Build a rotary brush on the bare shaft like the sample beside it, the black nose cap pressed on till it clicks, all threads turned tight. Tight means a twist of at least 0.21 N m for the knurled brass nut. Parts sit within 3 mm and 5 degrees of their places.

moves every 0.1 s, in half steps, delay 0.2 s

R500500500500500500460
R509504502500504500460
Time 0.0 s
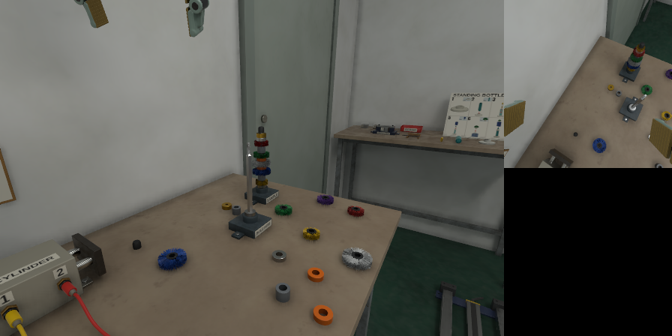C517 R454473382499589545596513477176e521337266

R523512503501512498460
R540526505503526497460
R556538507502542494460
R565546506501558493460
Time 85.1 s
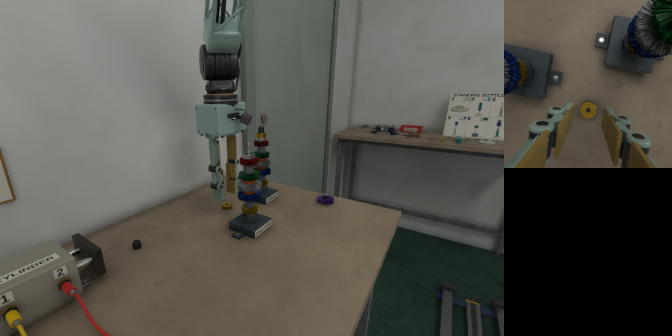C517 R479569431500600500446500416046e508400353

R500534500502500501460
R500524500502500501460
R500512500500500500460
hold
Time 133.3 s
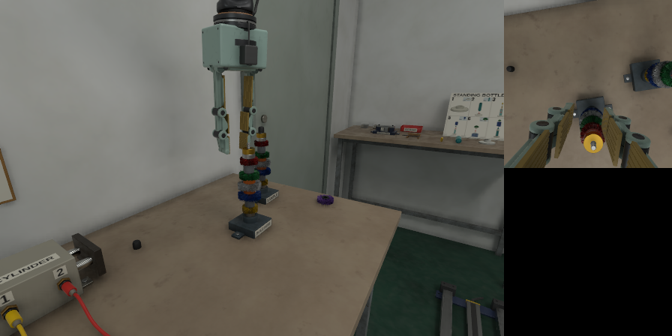C517 R489530408496600502580502560046e520366324

R447534482515488525500
R459528484512490523500
R466524485512490520500
R469520485510492516500
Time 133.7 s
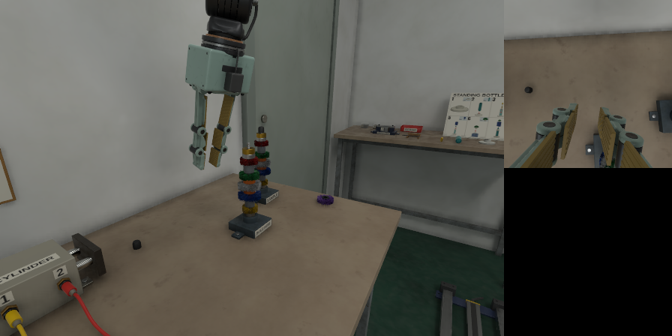C517 R471540407476596512571509570034e517367325

R473516486509494515500
R472516487509494515500
R473518488509492515500
R473516486510492513500
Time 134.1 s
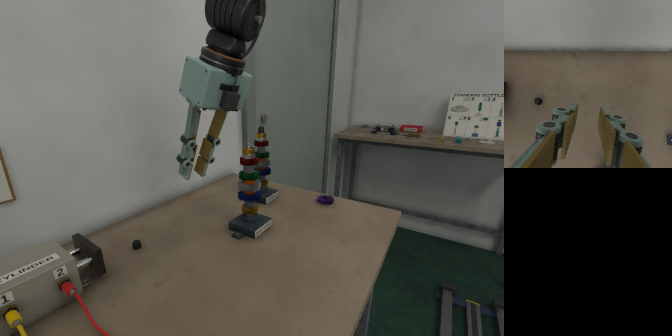C517 R463544403465592517565511575034e517369326

R473514486510494513500
R473514483510494513500
R471516484510494513500
R468522479510494513500
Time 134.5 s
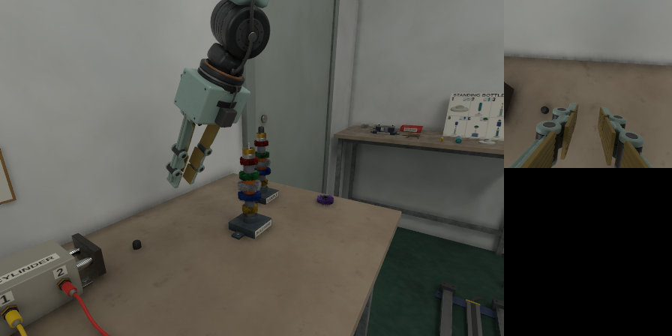C517 R457548400455587522560511579034e515371329

R465524476511494515500
R462528471516494516500
R457534464519494515500
R453542459520496516500
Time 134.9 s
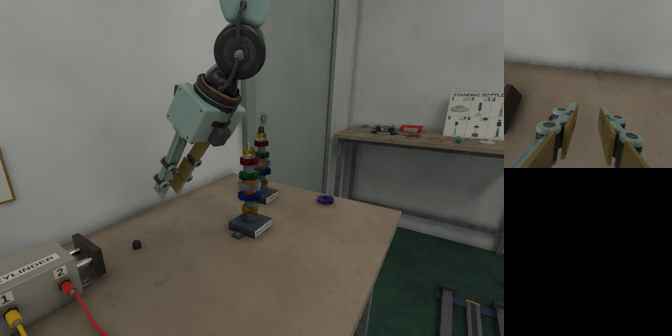C517 R450552396447580526556510582034e512375332

R448552453521496515500
R451552452518496512500
R464540462514498509500
R481522479
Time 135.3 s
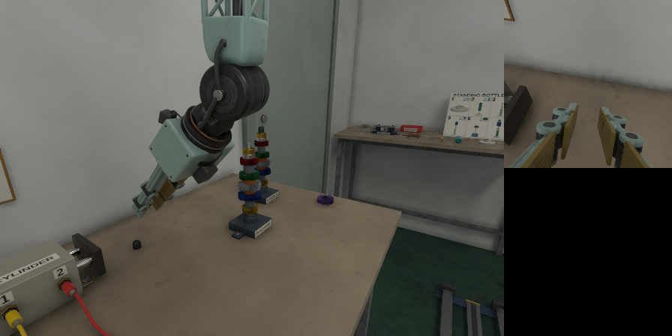C517 R440561387438570536552503585034e501386338

R492510491
hold
hold
hold
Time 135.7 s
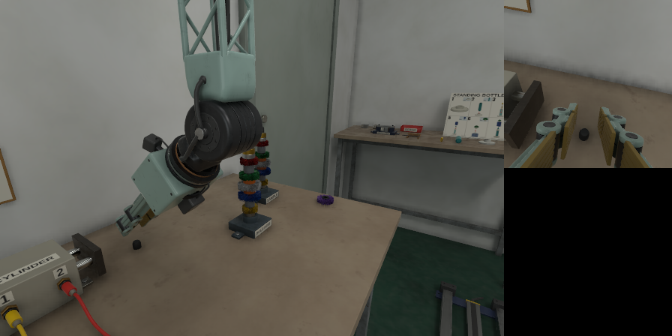C517 R435567381435565540552499586034e493394342

R498516499
R500534500
R500542500
R500534500502500501466
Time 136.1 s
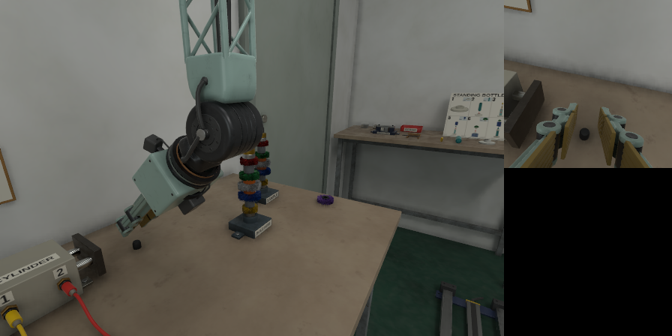C517 R435568381435565539551500586034e493395343

R501524498
R500512500
hold
R500502500
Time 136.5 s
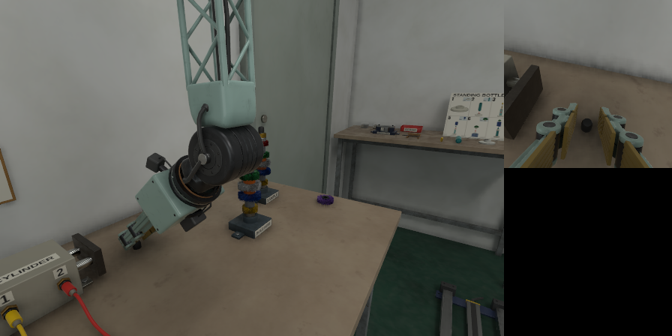C517 R434576381434564539551500586034e490403347

hold
hold
R504486501
R510468503
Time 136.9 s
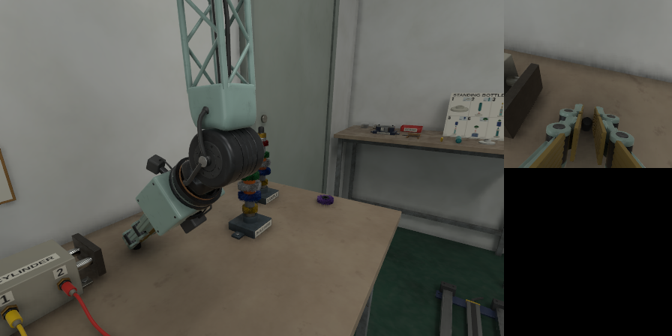C517 R435576381434564540551500586016e490404348

R529444508498502499500
R547426515
R562418520499504502500
R569420523499508502500
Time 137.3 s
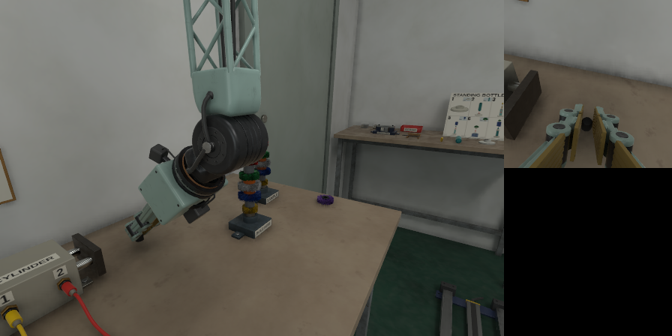C517 R438570382435565540552499585016e494397345

R573424524500510500500
R576424524500510500500
R576428524500510500500
R577430527501512498500
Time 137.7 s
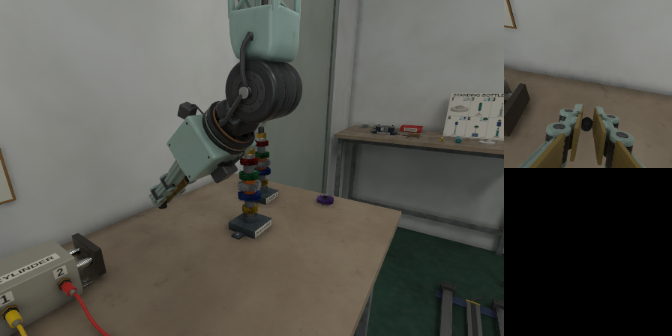C517 R450554386436564542556500583016e511380337

R578428525501512498500
R579428523500512500500
R582430523500510500500
R581434525501508498500
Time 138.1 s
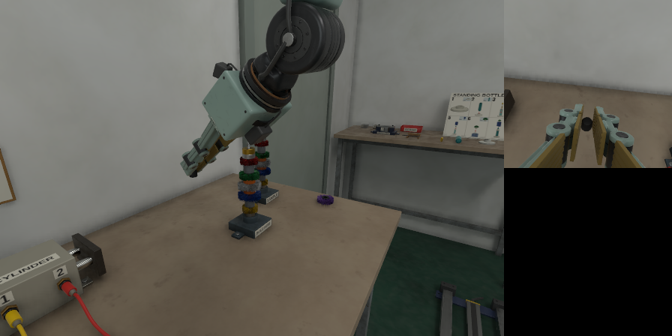C517 R470536392440564548563500578016e527366327

R584446527501508498500
R582460526500508500500
R565478522
R540492515
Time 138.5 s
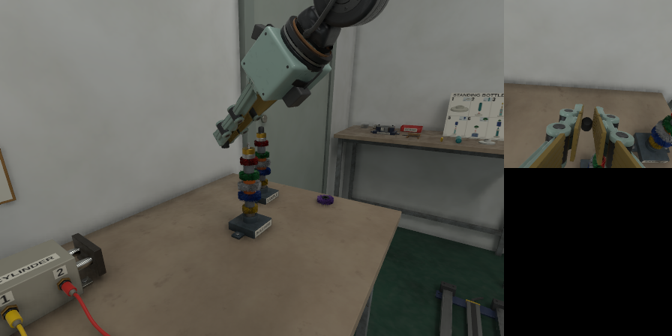C517 R488521397444564552568500574016e542355315

R516500508
hold
hold
hold
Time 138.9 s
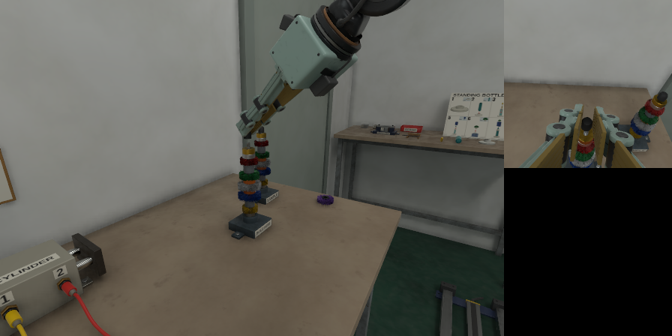C517 R498519401444564552569501572016e549354314

R500506500
R502512501
R502516501
R501516498
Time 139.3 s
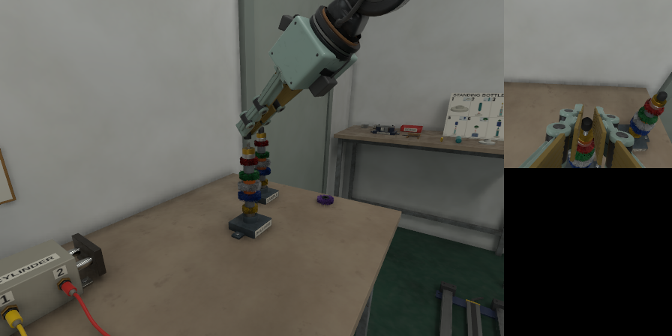C517 R498519401445564553569500572016e548354314

R500516500
R500516500
R499510502
hold
